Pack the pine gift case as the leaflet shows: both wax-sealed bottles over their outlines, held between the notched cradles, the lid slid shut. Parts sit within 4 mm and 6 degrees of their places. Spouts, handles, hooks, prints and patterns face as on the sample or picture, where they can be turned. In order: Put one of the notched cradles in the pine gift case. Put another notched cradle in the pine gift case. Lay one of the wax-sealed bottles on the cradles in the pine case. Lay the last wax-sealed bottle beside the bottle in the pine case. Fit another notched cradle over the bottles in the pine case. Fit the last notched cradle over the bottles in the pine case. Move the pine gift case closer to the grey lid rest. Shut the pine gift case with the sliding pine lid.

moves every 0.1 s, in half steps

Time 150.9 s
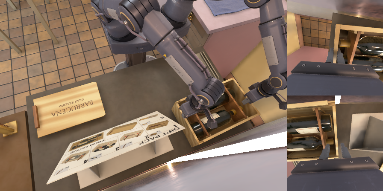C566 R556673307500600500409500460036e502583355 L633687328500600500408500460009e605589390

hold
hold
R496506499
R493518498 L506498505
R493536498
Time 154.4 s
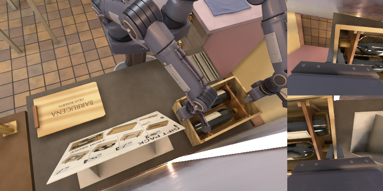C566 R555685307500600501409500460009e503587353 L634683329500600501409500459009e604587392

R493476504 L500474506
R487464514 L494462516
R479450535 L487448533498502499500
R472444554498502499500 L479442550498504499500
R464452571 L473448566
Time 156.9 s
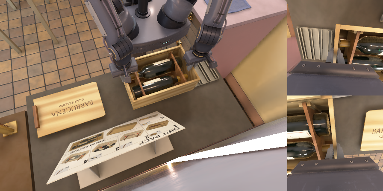C566 R486677350501600500406501466009e456552382 L566675367501600500406501466009e576555412

R463536486 L469536488
R484536494 L491534496
R493522498 L500520500
R498512501 L505512503
R498508501 L504510505
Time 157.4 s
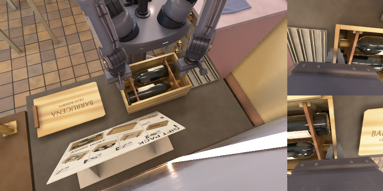C566 R480687348500600500406500466009e459557373 L560685364500600500406500466010e572559403

R498504499 L505504503
R498504499 L505506503
R498506499
hold
hold
R498510499500500500526 L505512503500502500526
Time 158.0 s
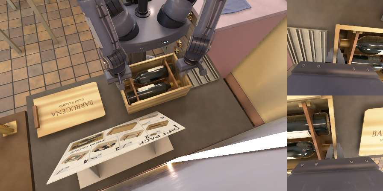C566 R480687348500600500406500466009e460557372 L560686364500600500406500466009e571560403

R498506499 L505506503
R498504499
hold
hold
hold
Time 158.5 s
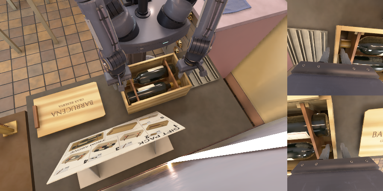C566 R479688347500600500406500466035e460558372 L560687364500600500406500467035e572561402

hold
hold
hold
R501486502500500500506 L499486502
R501470502 L499472502
R501444504 L499446502
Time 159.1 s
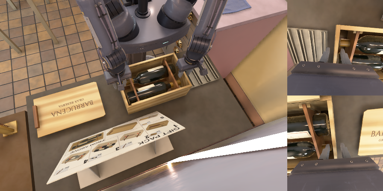C566 R479685347500600500406500466035e458556374 L560684364500600500406500467035e572559404

R494428502 L503426503
R459436487 L520410503
R419460473 L537406506500498500500
R398480465500500500500 L554408507
R394486464 L563412511
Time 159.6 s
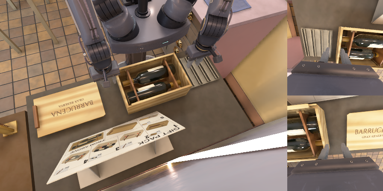C566 R465673343500600500406500466041e447552387 L567662365500600499406500466035e579551423

R394490464 L570414511
R391492461 L573414514
R393500460 L573418516
R397506459 L575420516502500499500
R395514460 L579420515
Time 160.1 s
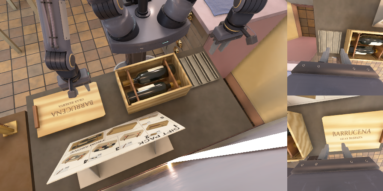C566 R438672332501600501406501466041e441555384 L586640368500600500406500466035e586548439

R395522460 L577422513
R398526463 L568432512
R398524463 L560440512
R395522462 L545456510
R396522463 L527472507
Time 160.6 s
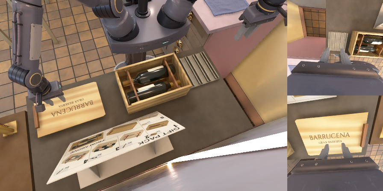C566 R410678321501600501406501466041e433565373 L602623371500600500406500466035e589548446

R394522466498500501500
R394520466
R406518469 L501500502
R420516475 L501498502
R445512483
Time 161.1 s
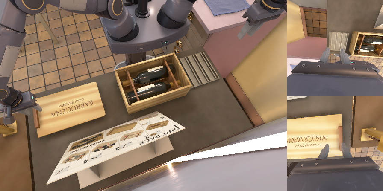C566 R384684313501600500406501466041e422581365 L604621371500600500406500466035e589548446

R468508490
R486504496
R496500501
hold
hold
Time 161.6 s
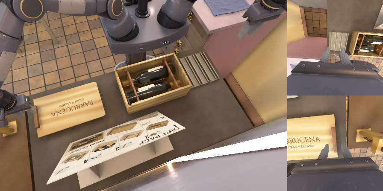C566 R380686311501600500406501466041e420584363 L604621371500600500406500466035e589548446

hold
hold
R502496501
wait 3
R503508503
R503520503
R503538503
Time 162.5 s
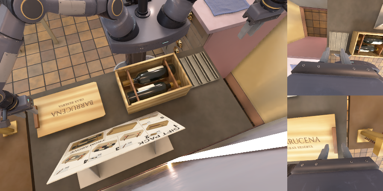C566 R380689311501600500406501466041e420585363 L604621371500600500406500466035e589548446

R503548503
R503546503
R502534501
R501524502
R501516502
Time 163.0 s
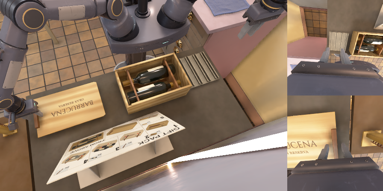C566 R380699311501600500406501466041e418591360 L604621371500600500406500466035e589548446

R501508502
hold
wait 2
R503496503500500500460
hold
R501498502
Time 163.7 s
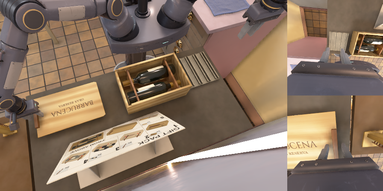C566 R380700311501600500406501466041e418592360 L604621371500600500406500466035e589548446

hold
hold
hold
hold
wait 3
R501488502
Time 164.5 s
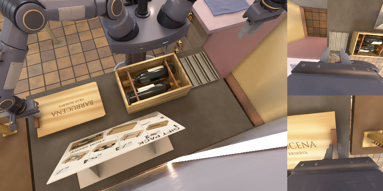C566 R380700311501600500406501466015e418592360 L604621371500600500406500466035e589548446

R503476503
R505454503
R512436505
R529420508
R546418509
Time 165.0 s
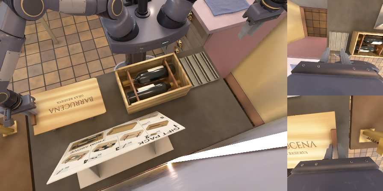C566 R384686312500600499406499466015e421583363 L604621371500600500406500466035e589548446

R553426510
R545440512
R532458510
R521474507
R511488503
